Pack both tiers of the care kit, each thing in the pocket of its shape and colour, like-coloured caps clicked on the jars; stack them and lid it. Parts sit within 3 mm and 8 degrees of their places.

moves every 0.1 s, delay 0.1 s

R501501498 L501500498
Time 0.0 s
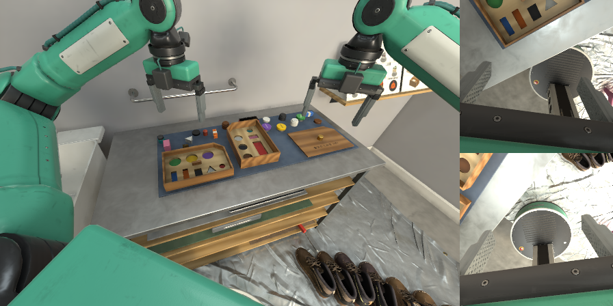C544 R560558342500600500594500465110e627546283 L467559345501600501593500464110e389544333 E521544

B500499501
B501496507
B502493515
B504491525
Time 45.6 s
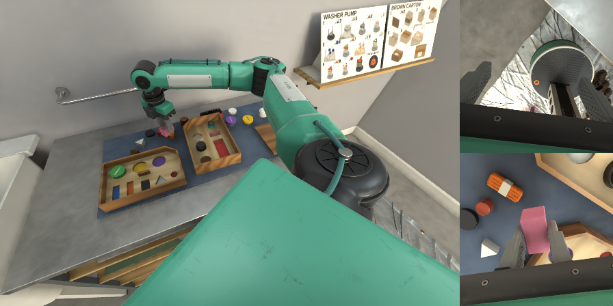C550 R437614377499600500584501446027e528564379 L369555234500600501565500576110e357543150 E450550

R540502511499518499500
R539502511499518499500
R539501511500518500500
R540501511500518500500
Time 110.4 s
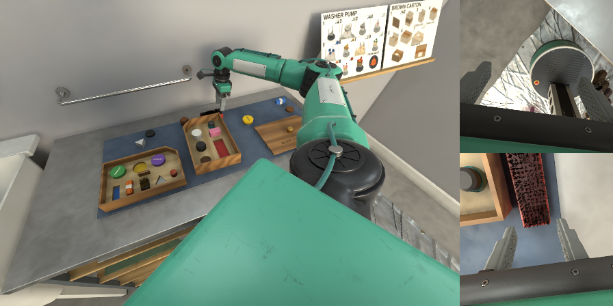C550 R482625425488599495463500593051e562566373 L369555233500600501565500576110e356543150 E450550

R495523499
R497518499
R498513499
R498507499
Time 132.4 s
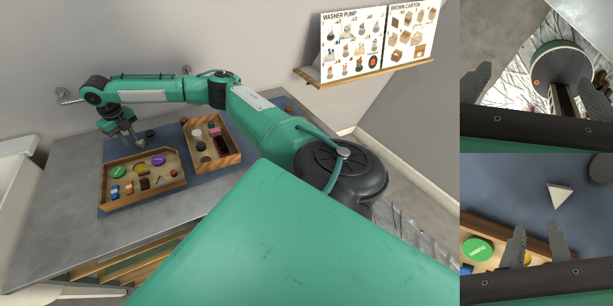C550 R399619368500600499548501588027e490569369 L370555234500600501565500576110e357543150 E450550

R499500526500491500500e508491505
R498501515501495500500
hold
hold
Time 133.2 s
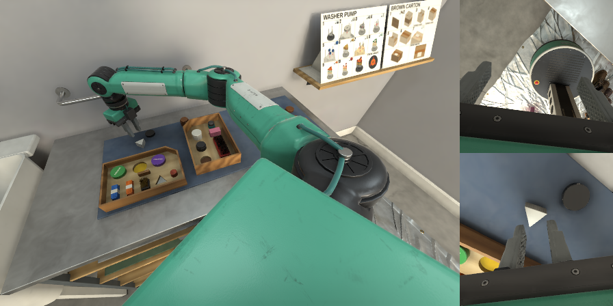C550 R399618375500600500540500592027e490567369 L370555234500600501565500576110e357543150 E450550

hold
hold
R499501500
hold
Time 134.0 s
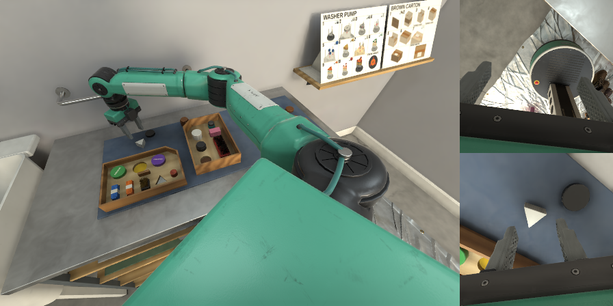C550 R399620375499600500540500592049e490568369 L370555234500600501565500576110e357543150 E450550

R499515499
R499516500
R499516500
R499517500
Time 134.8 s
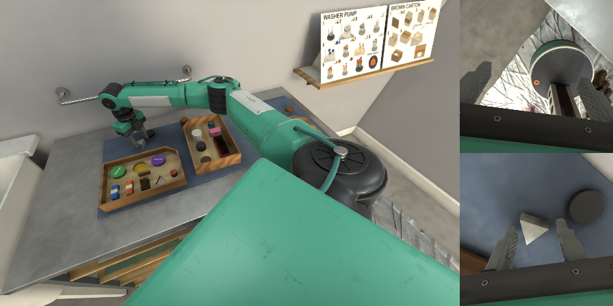C550 R399633375500600500540500592049e490575368 L370555234500600501565500576110e357543150 E450550

hold
hold
R499502500
R499502500500500500471
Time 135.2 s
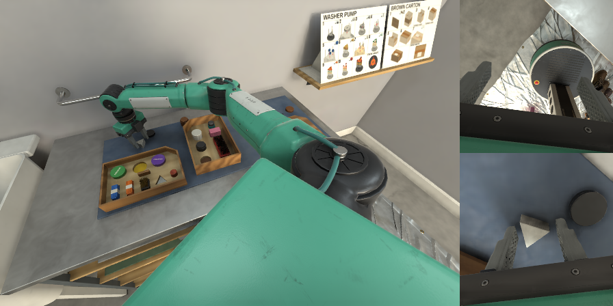C550 R399633375500600500540500592049e490575368 L370555234500600501565500576110e357543150 E450550

hold
hold
hold
R498500500
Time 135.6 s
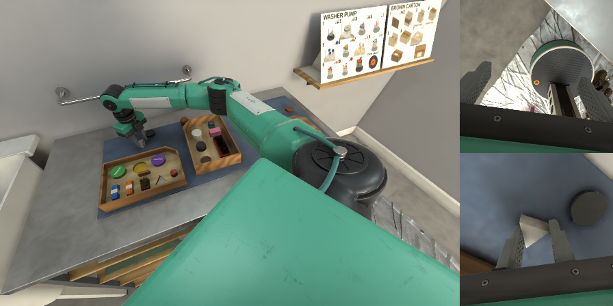C550 R399633375500600500540500592032e490575368 L370555234500600501565500576110e357543150 E450550

R498494500
R499485499500501500500
R502472495500505500500
R506463490500509500500e515481510
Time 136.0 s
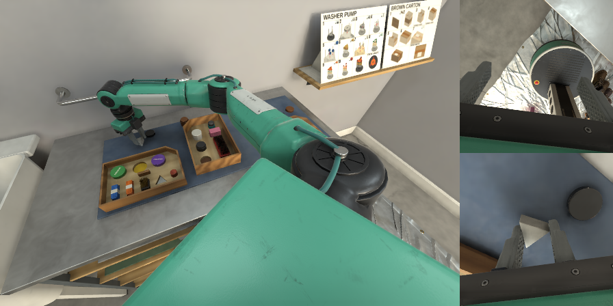C550 R400626374500600500543500590032e491572369 L370555234500600501565500576110e357543150 E450550

R510468483499512500500e520482511
R514480478499516499500
R515491477499518499500
R515497477500518500500
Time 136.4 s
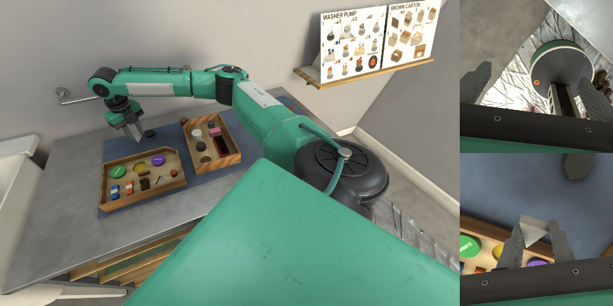C550 R406615366500600500562500579032e497568372 L370555234500600501565500576110e357543150 E450550

R516501477500517500500
R516502477499517499500
R515502477499518499500
R515502477500518500500
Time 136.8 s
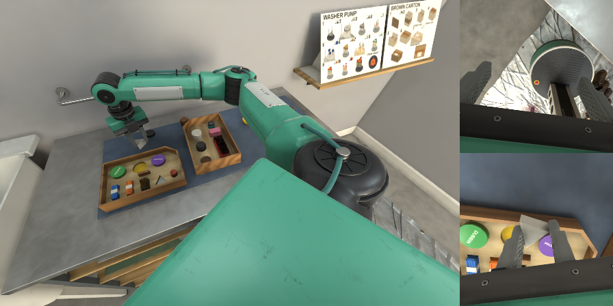C550 R414615355500600500581500559032e502570374 L369555234500600501565500576110e357543150 E450550

R515502476500518500500e518499505
R515502476499518499500
R515501477499518499500
R515501477499517500500
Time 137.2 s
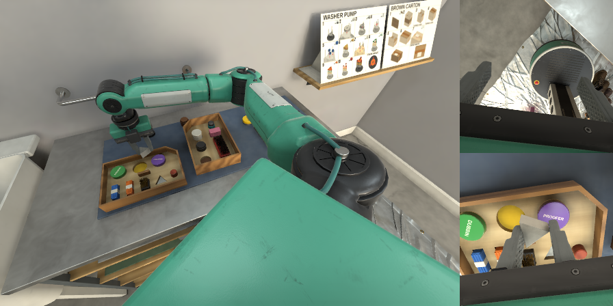C550 R421615345500600500594500535032e506571375 L369555234500600501565500576110e357543150 E450550

R515501477500517500500
R516502477500518500500
R515504477499518499500
R515506477499517499500
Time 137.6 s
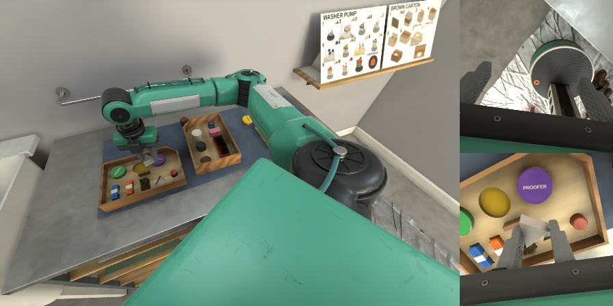C550 R429615335500600500600500509032e510573375 L369555234500600501565500576110e356543150 E450550

R514514477500517500500e513504502
R513521479500516500500
R509522487499510499500
R503519495500504500500
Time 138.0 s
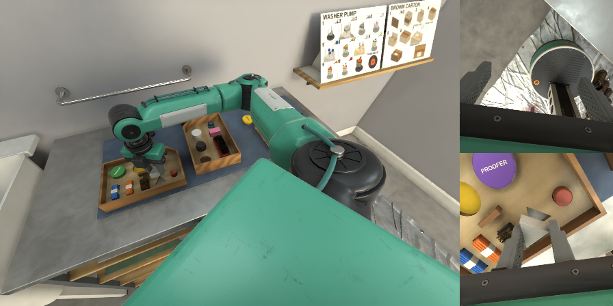C550 R435622327500600499599500487032e512577375 L369555234500600501565500576110e356543150 E450550

R500513499500501500500
hold
hold
hold
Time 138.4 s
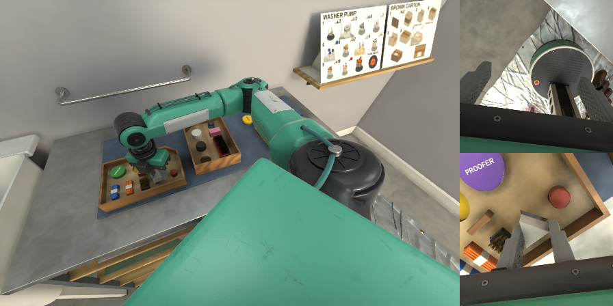C550 R435625327500600499599500486032e512578375 L369555234500600501565500576110e356543150 E450550

R498501500
hold
R498501499
hold
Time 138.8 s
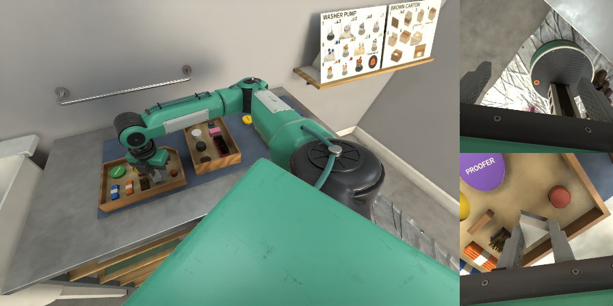C550 R435625326500600499599500486032e512578375 L369555234500600501565500576110e356543150 E450550

R498501500
hold
hold
R498503500
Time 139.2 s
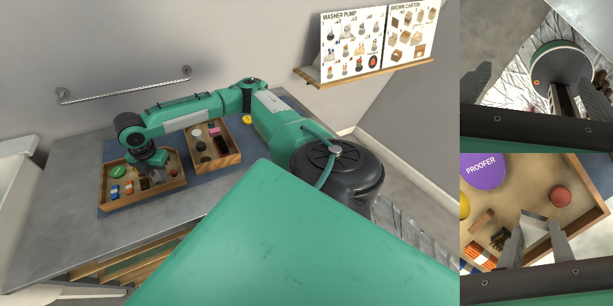C550 R435625326500600499599500486032e512578375 L369555234500600501565500576110e356543150 E450550

R498504501
R499505500
R499506500
R499508500
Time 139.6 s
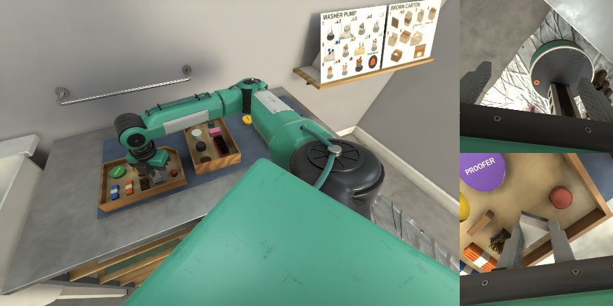C550 R435626327500600499599500486032e512579375 L369555234500600501565500576110e356543150 E450550

R499509500
R498509500
R498508500
hold
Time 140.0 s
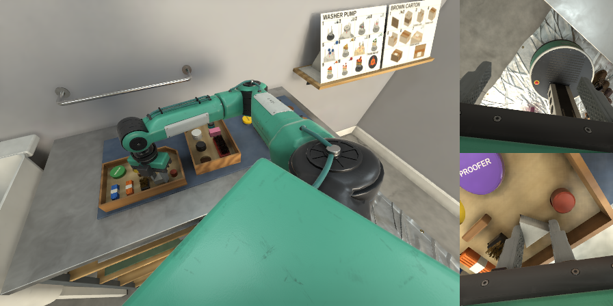C550 R435630327500600499599500486032e512580374 L369555234500600501565500576110e356543150 E450550

R499503500
hold
hold
R499501500500500500517
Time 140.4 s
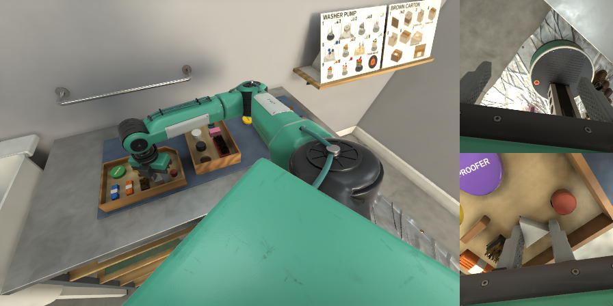C550 R435630327500600499599500486032e512581374 L369555234500600501565500576110e356543150 E450550

hold
hold
hold
R498500500
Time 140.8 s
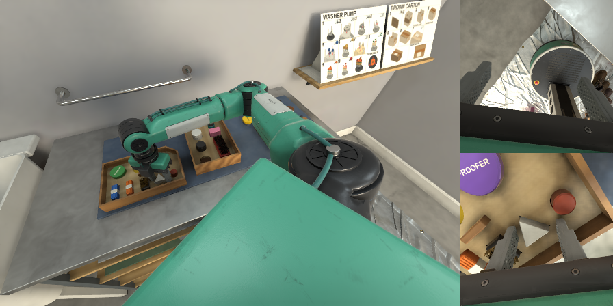C550 R435630327499600499599500486049e513580374 L369555234500600501565500576110e356543150 E450550

R498493500
R499485502500499500500
R500476514501497500500
R500472528501495499500
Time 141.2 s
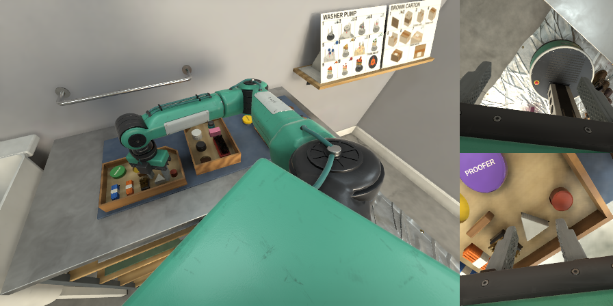C550 R435623329499600500599501488049e513577375 L369555234500600501565500576110e357543150 E450550

R501482540502493499500e525479508
R503494549503491500500
R503500553503490500500
R503501554503490500500
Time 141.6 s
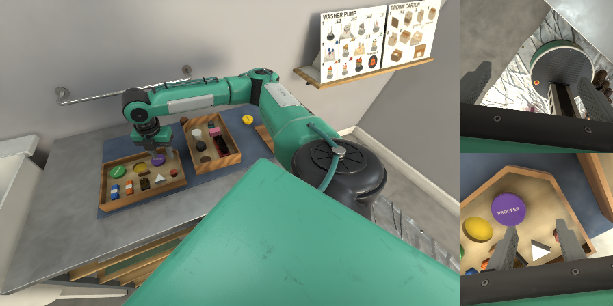C550 R436618349500600503600500501049e522571377 L369555234500600501565500576110e356543150 E450550

R503501554503490500500
R503501554503490500500
R502501553503490500500
R502501553503490500500e519492501
